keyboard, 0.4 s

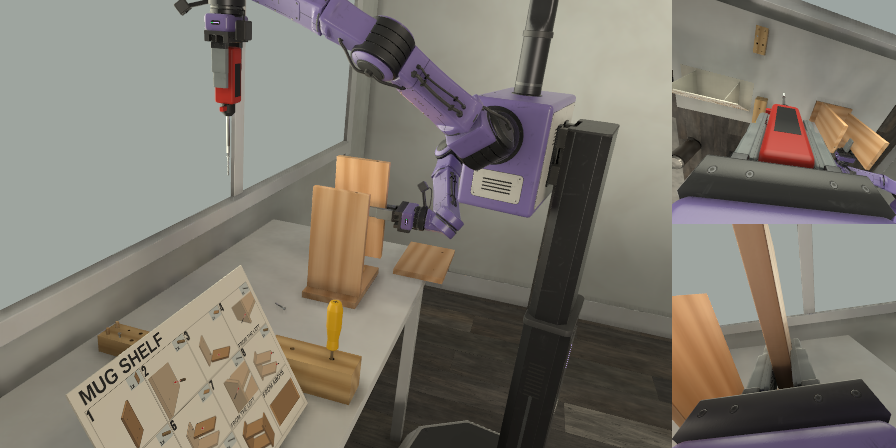R 140 484 1481, -95 0 32, 32 -4 95, 22. L -208 122 1132, 1 100 1, 27 -1 96, 46. Base. Camera 1458, 3 34 94, 100 -7 0

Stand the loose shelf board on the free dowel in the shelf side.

R> a2 f18 x22 L> a17 f3 s29 x10
